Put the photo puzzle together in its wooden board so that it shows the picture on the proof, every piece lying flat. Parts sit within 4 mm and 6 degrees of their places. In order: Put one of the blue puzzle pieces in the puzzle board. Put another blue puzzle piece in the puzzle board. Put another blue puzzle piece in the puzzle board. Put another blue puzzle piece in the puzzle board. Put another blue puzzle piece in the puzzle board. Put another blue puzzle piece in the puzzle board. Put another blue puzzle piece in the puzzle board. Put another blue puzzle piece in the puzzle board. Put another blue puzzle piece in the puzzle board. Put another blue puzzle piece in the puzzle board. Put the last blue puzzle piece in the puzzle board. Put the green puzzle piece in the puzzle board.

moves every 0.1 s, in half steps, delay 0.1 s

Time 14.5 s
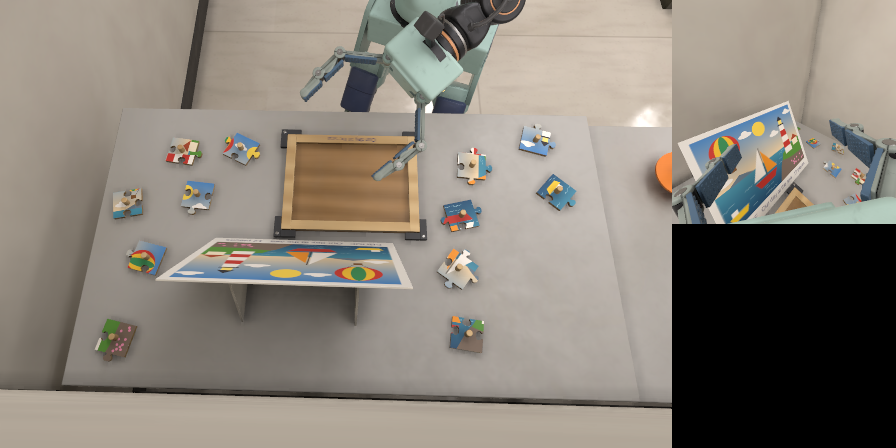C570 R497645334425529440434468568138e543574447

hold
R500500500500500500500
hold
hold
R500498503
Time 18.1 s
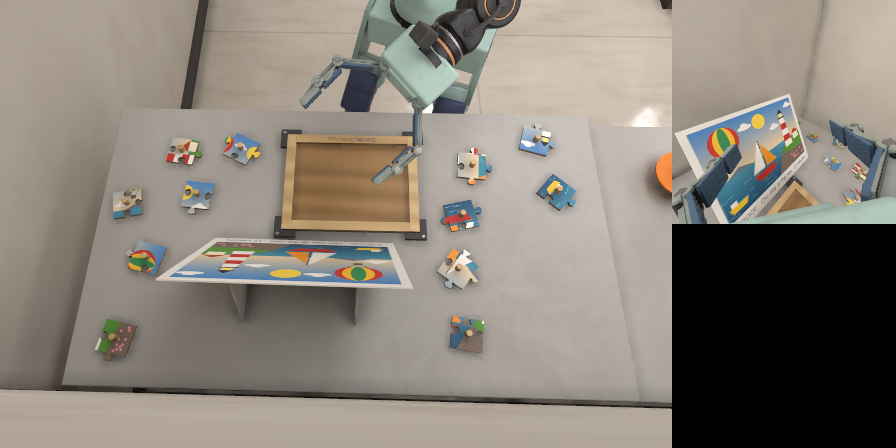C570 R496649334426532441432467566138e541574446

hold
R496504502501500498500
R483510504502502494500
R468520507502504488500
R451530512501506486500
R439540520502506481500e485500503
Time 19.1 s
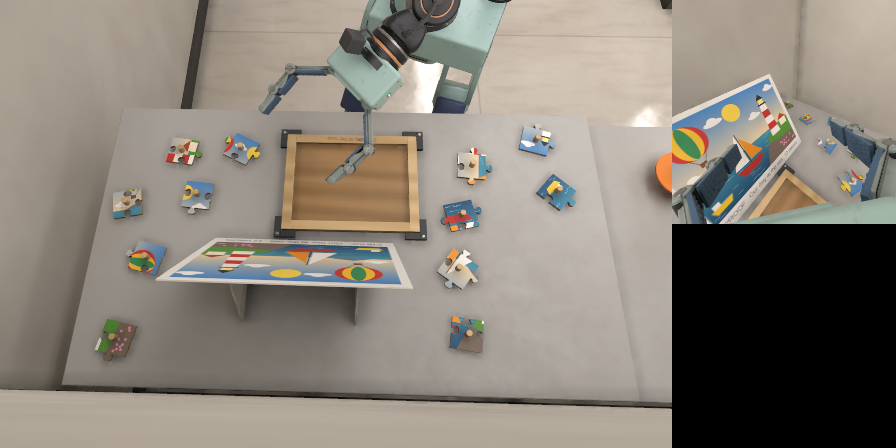C570 R478661340431549447432481571138e537574447

R422554557494510464500e477500515
R428550562491512464500e479502516
R435546563488514464500e479504516
R440540567485514464500e480504515
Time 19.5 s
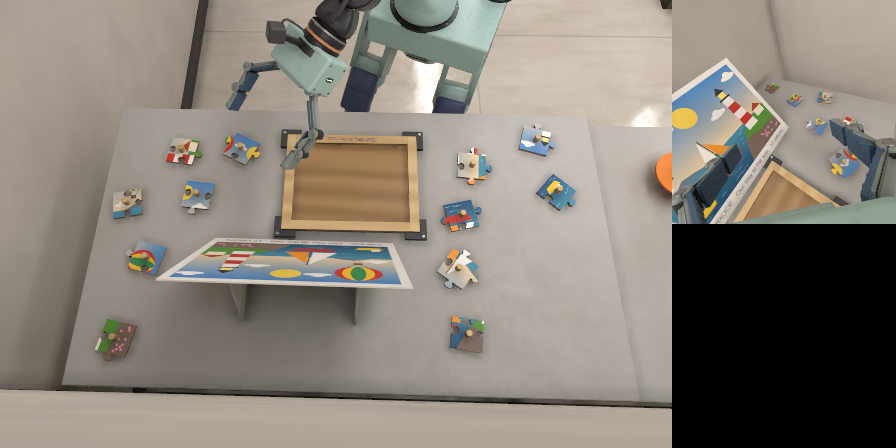C570 R461673352442564450436503577138e532574451

R449534565484512469500e484502513
R455526564484512472500e490502510
R464520559483512476500e494502508
R470514553485510480500e496502505
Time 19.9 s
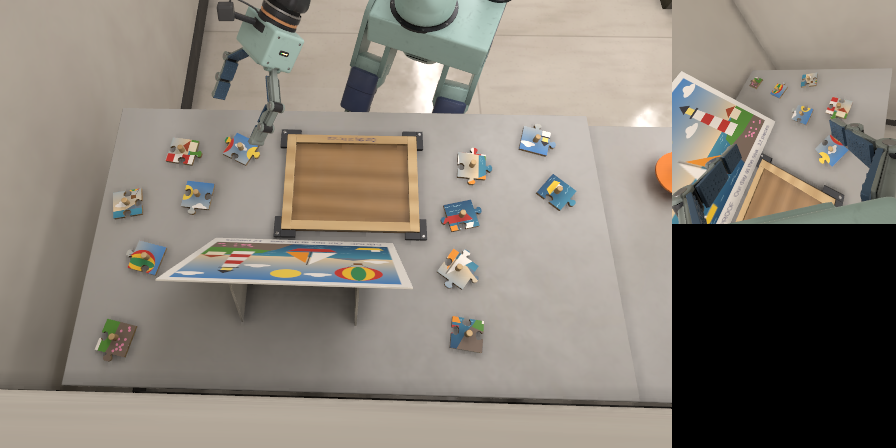C570 R450680366454570446447527580138e527575455

R474508544486508486500e496502505
R483506533489506488500e496502505
R488504524494506492500e497500503
R495502512498504496500
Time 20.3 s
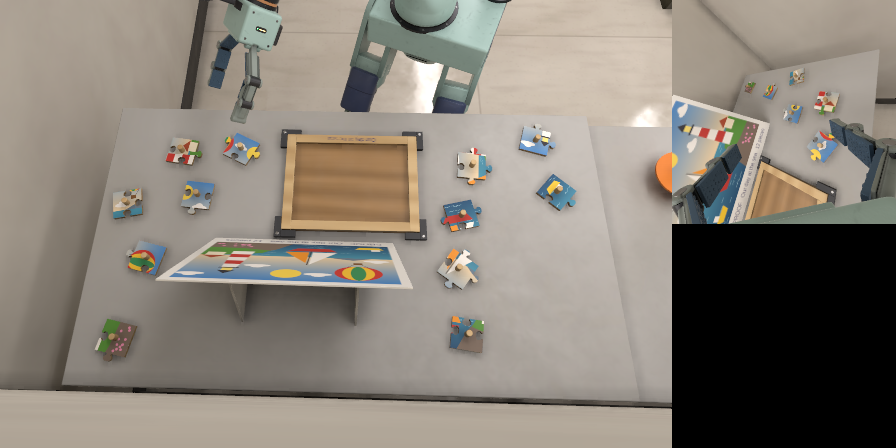C570 R444682376459569441456542579138e526576457

hold
R499500502500500500500
hold
hold
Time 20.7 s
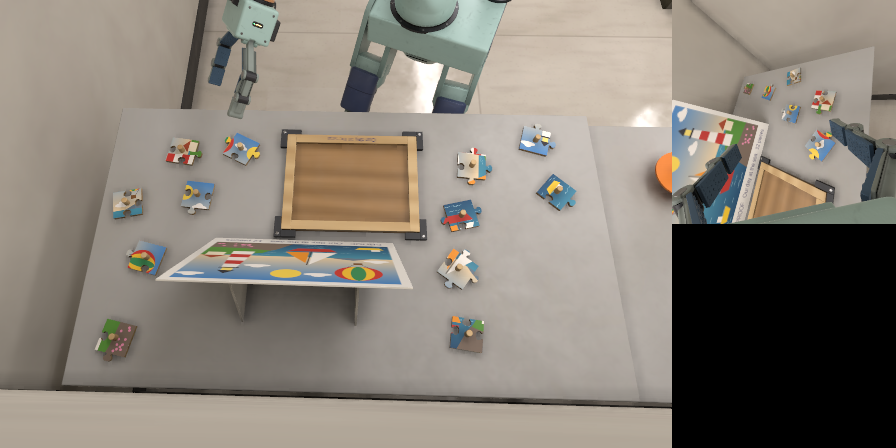C570 R444682378459569440458544580138e526576457

R501498498
R501490498e500490500
R500476500e499476502
R499462502e503462497
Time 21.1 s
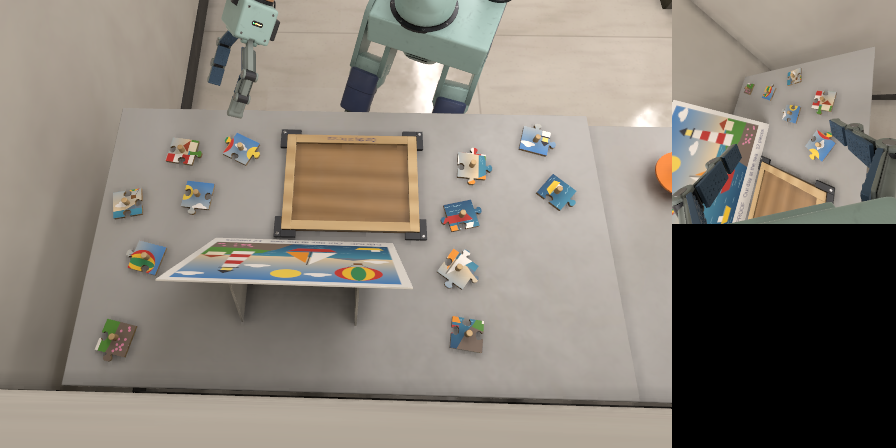C570 R444681378459569440458544579138e527575456

R500450500e513456487
R500448500e516454487
R500456500e504458495
R500462500e496460502
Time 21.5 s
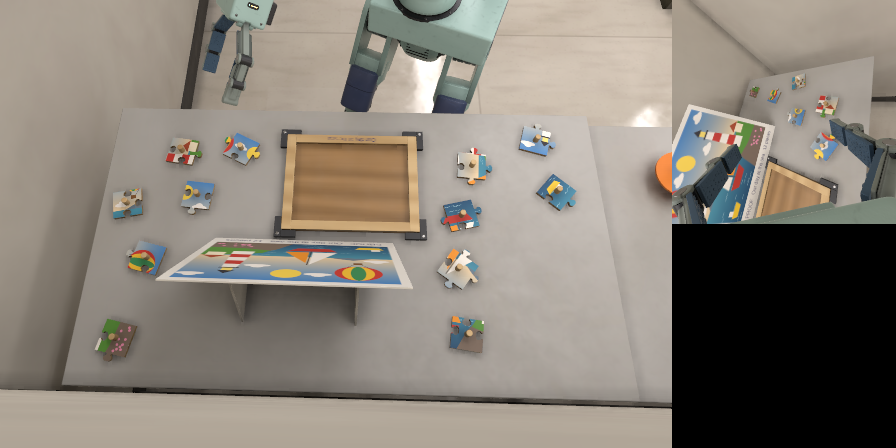C570 R444671378459569440458544579138e529566454

R500460500e500460500
R500460500e500460500
R500460500e499460502
R500460500e497460503
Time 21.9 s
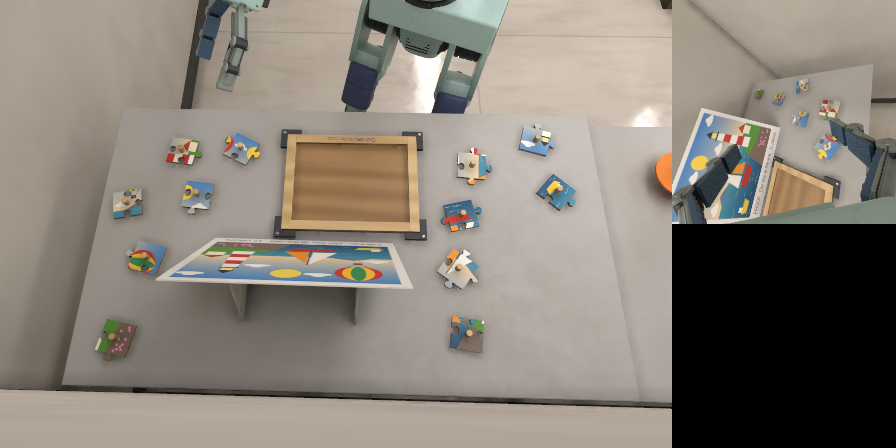C570 R443662378459569440458544580138e529557454

R500460500e497460503
R500468500e485462511
R500480500e479472516
hold
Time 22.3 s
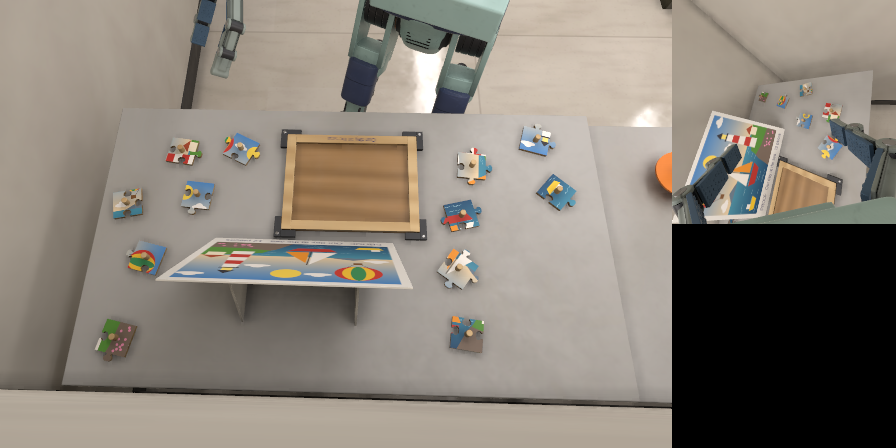C570 R443654378459569441458543580138e528548455

R500500500
hold
hold
hold
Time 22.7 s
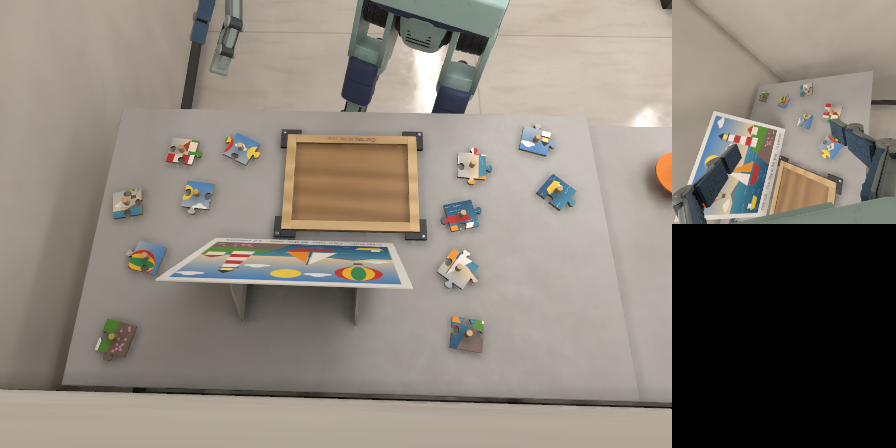C570 R443654378459569440458544580138e526547457

hold
R498496499
R497490497500500503500
R494484495501498506500
R492480494499498507500e508500499
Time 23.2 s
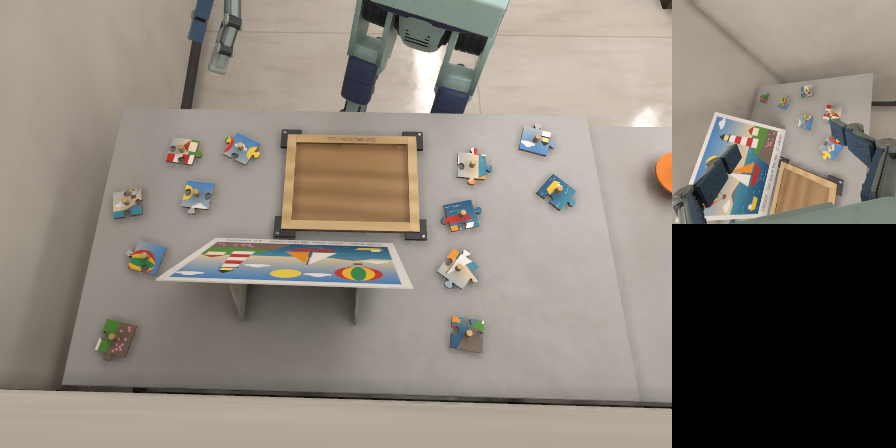C570 R443652377459569440457543579138e527547456

R489474491499496507500e509500502
R486468491501496508500e514498496
R487466487501496511500e517496488
R486464486501494511500e519496487
